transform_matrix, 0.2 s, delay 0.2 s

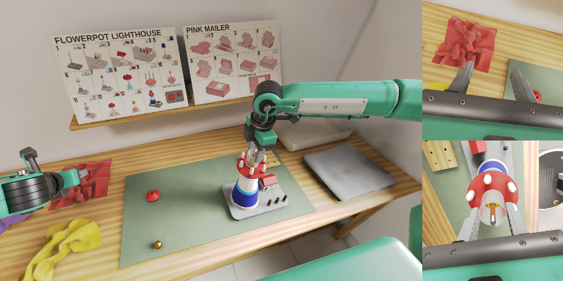R 498 -266 1096, 0 0 -100, -100 0 0, 43. L 599 328 1047, 74 6 -67, 8 -100 0, 61. Base. Head -15 44. Camera 135 -21 1554, 70 -18 -69, -26 -97 0
right matrix: -0.002 -1.000 -0.002 0.498 -1.000 0.002 -0.002 -0.266 0.002 0.002 -1.000 1.096; gripper: 0.043
left matrix: 0.671 0.084 0.737 0.599 0.056 -0.996 0.063 0.328 0.739 -0.001 -0.673 1.047; gripper: 0.061
base: 0.000 0.000 0.000
head: -0.259 0.763

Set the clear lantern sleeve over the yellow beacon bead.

right matrix: -0.002 -1.000 -0.002 0.498 -1.000 0.002 -0.001 -0.267 0.001 0.002 -1.000 1.088; gripper: 0.039
